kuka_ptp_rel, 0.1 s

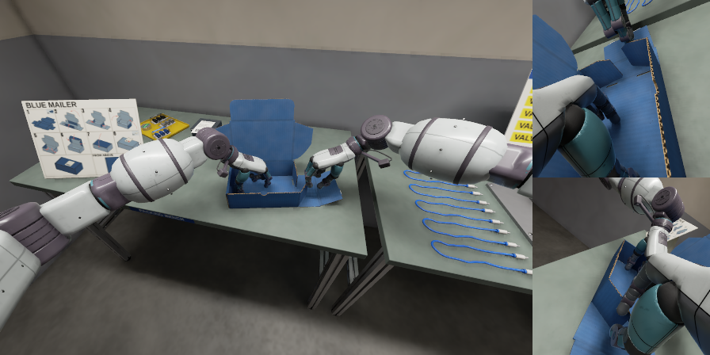R joints 100 54 -90 92 128 -55 -71, 694 -175 70, -1 21 -98, -1 98 21, 5, tips 22 38 150, 24 75 152, 9 53 89. L joints 81 39 -66 97 76 -59 -18, 721 43 22, 0 0 -100, -38 92 -1, 53, tips 21 -7 153, 21 -106 154, 8 -54 92. Torso joints 470. Base. Camera 200 0 584, 72 0 -70, 0 -100 0

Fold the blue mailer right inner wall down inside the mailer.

R: PTP_REL {A1 -0.06, A2 -1.02, A3 -0.02, A4 0.12, A5 -0.67, A6 0.73, A7 1.10}
R: GRIP(33.8)
R: SET_index({index_x -0.3, index_y 5.1, index_z 0.8})
L: GRIP(51.6)
